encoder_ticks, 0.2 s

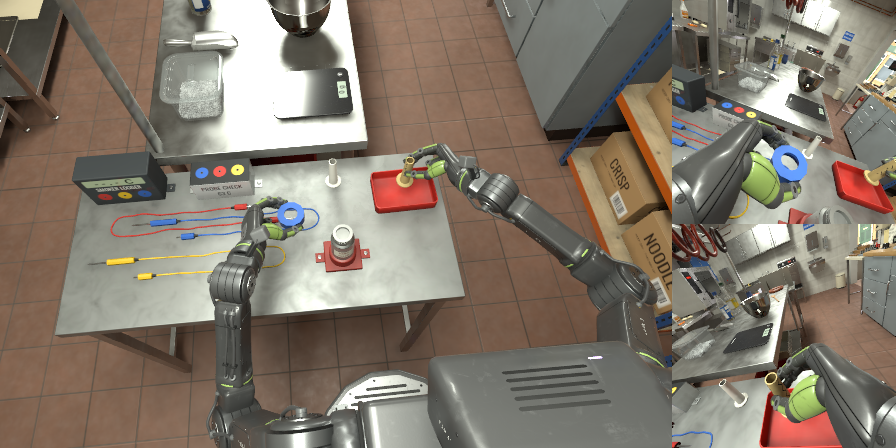R joints 50 35 -54 93 -141 38 -92, 616 -53 137, 21 80 -56, 97 -25 1, 15, tips 15 29 125, 24 58 126, 6 59 125, -10 43 56, -22 42 51. L joints 8 27 10 126 42 -72 62, 496 237 173, 39 -71 -58, -87 -49 1, 50, tips 15 -14 124, 23 -78 125, 7 -79 125, -10 -43 55, -22 -42 51. Torso joints 453. Base. Camera 66 168 995, 44 -3 -90, -10 -99 -1
2612,2441,1429,3111,449,2486,996,15,15,29,125,24,58,126,6,59,125,-10,43,56,-22,42,51,2144,2350,2157,3477,2520,1230,2749,50,15,-14,124,23,-78,125,7,-79,125,-10,-43,55,-22,-42,51,453,0,0,2048

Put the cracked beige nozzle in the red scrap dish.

2597,2437,1426,3085,439,2457,991,1,17,48,119,22,46,122,5,52,122,-10,43,56,-22,42,51,2144,2350,2158,3477,2521,1230,2749,35,18,-58,109,22,-56,120,6,-57,118,-10,-43,55,-21,-42,51,453,0,0,2048
